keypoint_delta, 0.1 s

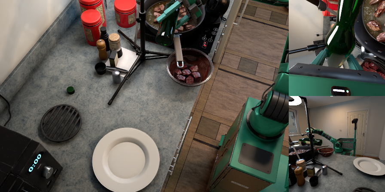R 85 872 885, -80 45 -40, 51 86 -3, 71. Camera 1992, 0 86 51, 100 0 0

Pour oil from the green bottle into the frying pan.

R501500503504495497491477484
